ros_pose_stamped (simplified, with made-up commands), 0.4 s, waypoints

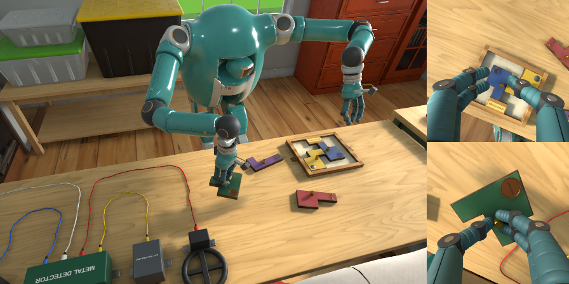R 558 -203 817, 0 1 -100, 57 -82 -1, 3, tips 0 -13 144, 12 5 145, -12 8 146. L 518 326 917, 38 7 -92, 29 -96 4, 24, tips 0 21 145, 12 -20 146, -12 -20 146. Base. Camera 1106 -445 1537, -70 25 -67, 33 94 1
right_pose: {position: {x: 0.5584, y: -0.2028, z: 0.8173}, orientation: {x: -0.954, y: -0.300, z: -0.002, w: 0.004}}
right_gripper: {position: 0.0026}
right_thumb: {thumb_x: 0.0000, thumb_y: -0.0131, thumb_z: 0.1445}
right_index: {index_x: 0.0115, index_y: 0.0051, index_z: 0.1455}
right_middle: {middle_x: -0.0115, middle_y: 0.0081, middle_z: 0.1459}
left_pose: {position: {x: 0.5180, y: 0.3257, z: 0.9169}, orientation: {x: -0.970, y: -0.146, z: -0.197, w: 0.008}}
left_gripper: {position: 0.0235}
left_thumb: {thumb_x: 0.0000, thumb_y: 0.0210, thumb_z: 0.1453}
left_index: {index_x: 0.0115, index_y: -0.0196, index_z: 0.1463}
left_middle: {middle_x: -0.0115, middle_y: -0.0196, middle_z: 0.1465}
base: {forward: 0.0000, left: 0.0000, turn_left: 0.000}

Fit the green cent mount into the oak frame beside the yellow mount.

right_pose: {position: {x: 0.5585, y: -0.2031, z: 0.8170}, orientation: {x: -0.954, y: -0.299, z: 0.000, w: 0.001}}
right_gripper: {position: 0.0000}
right_thumb: {thumb_x: 0.0000, thumb_y: -0.0068, thumb_z: 0.1421}
right_index: {index_x: 0.0115, index_y: 0.0021, index_z: 0.1438}
right_middle: {middle_x: -0.0115, middle_y: 0.0012, middle_z: 0.1430}
left_pose: {position: {x: 0.5182, y: 0.3256, z: 0.9169}, orientation: {x: -0.970, y: -0.146, z: -0.197, w: 0.008}}
left_gripper: {position: 0.0236}
left_thumb: {thumb_x: 0.0000, thumb_y: 0.0214, thumb_z: 0.1455}
left_index: {index_x: 0.0115, index_y: -0.0202, index_z: 0.1466}
left_middle: {middle_x: -0.0115, middle_y: -0.0203, middle_z: 0.1465}
base: {forward: 0.0037, left: 0.0228, turn_left: 0.009}
